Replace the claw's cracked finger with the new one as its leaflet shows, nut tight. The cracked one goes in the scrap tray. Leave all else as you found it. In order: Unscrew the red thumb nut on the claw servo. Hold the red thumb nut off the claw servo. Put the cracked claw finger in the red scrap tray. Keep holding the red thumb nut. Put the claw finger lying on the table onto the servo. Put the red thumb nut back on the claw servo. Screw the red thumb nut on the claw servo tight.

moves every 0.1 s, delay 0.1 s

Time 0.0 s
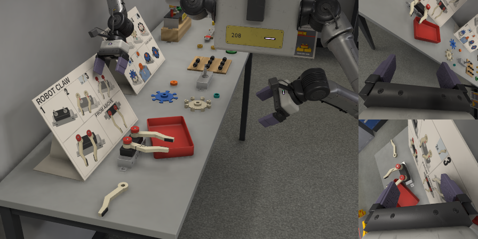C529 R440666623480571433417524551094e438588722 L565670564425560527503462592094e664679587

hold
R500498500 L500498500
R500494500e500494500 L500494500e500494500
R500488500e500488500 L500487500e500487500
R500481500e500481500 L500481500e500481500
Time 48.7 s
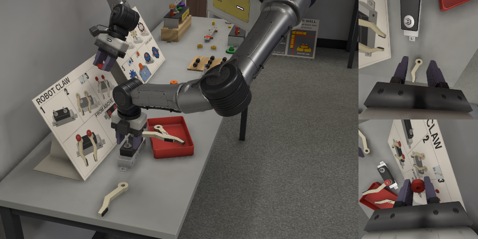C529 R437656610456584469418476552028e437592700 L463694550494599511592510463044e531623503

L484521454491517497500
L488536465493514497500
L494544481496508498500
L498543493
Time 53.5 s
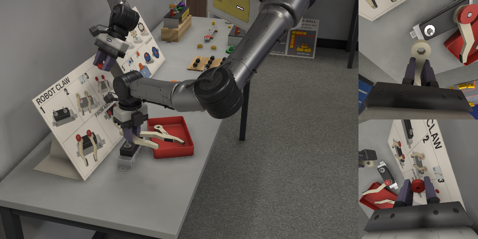C529 R437656610456584469418476552028e437592700 L466694562500600500575500566016e527629510

L509508526500469500500
L505513516500481500500
L502516506500492500500
L501513500
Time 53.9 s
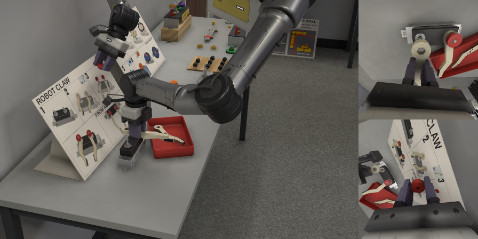C529 R437656610456584469418476552028e437592700 L469698571500600500547500588017e528636516

L501508500
L500504500
hold
hold
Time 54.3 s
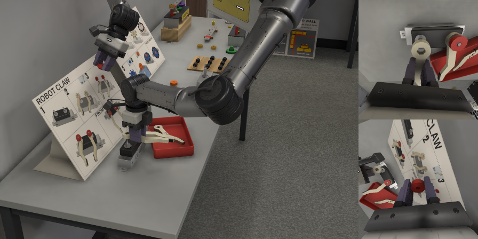C529 R437656610456584469418476552028e437592700 L469701571500600500547500588017e529638517

hold
L499507500
L499515500500500499500
L499518500
L499516500
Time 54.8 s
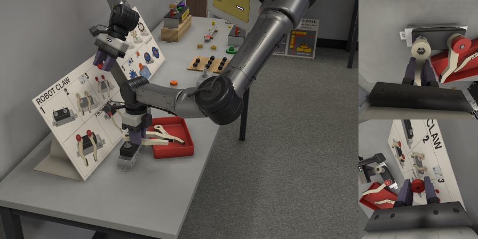C529 R437656610456584469418476552028e437592700 L469704570500600500547500588016e529639518

L500514500
L501512500
L499512499
hold
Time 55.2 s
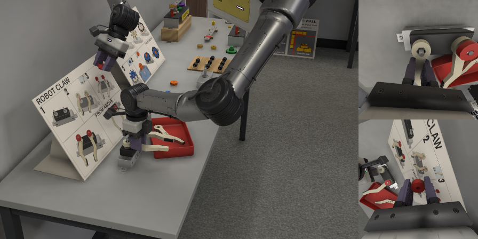C529 R437656610456584469418476552028e437592700 L469710571500600500547500588016e529641520

hold
hold
L500502499499500500518
hold
hold
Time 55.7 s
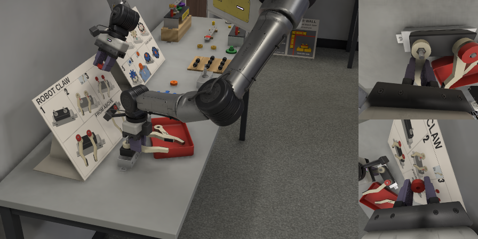C529 R437656610456584469418476552028e437592700 L469710571500600500547500588016e529641520

hold
hold
hold
L500493500
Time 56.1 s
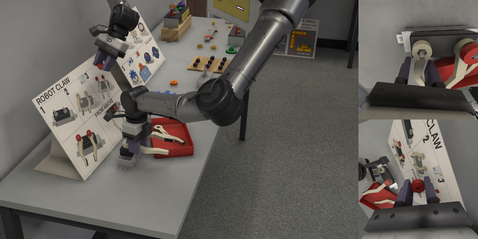C529 R437656610456584469418476552028e437592700 L469711571500600500547500588035e529641520

L499482500
R502504496501499499500 L499469495500497501540
R507511489504497497500 L500459488499494503540
R513520479507495494500 L502456477498489506540
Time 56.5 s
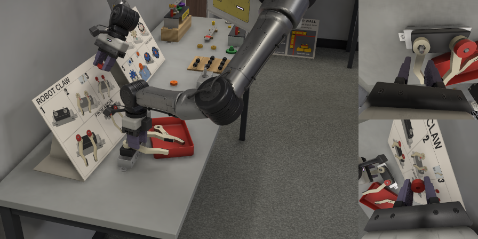C529 R437656610456585469418476552028e437592699 L469704570499600500546501589035e529638518

R519528471510493492500 L502460467497484510540
R521532468512491490500 L502465460496480512540
R523533467512490489500 L502467457497478514540
R522532467512491489500 L501467456498478515540
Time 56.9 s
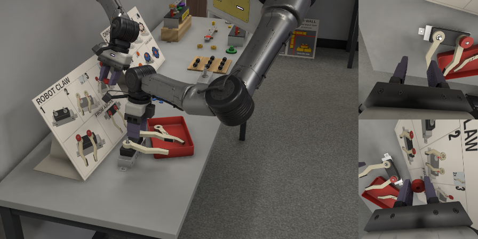C529 R444667599468592478411479541028e434596683 L470687558487599494526509596051e535632506

R523532467511491489500 L502468457499479515535
R523533466510490488500 L502467457500479515500
R522533467510490488500 L502467457501479516500
R519532471509491489500 L502467457502480516500
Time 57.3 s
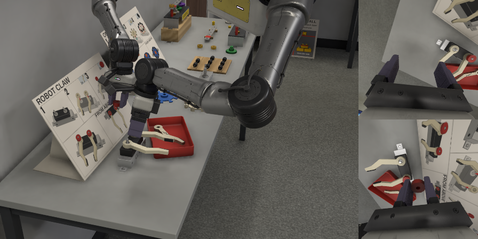C529 R453680586486599490404489525028e436602662 L470673540470594486493513599087e548627495

R516531477506493492500 L502468457503481516500
R510530486503496495500 L502471463503484515500
R505529493502498497500 L501477472503487512500
R502524497 L501486482502492507500
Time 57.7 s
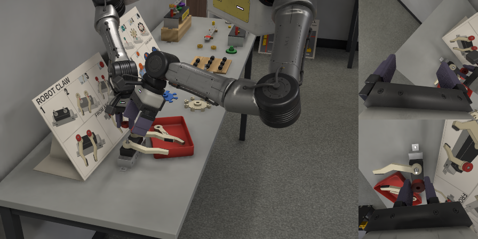C529 R460693576499600499401499515028e442611647 L471660523454586479465504594094e561623488

R500514499 L500494492501496503500
R499506500
hold
R500501500
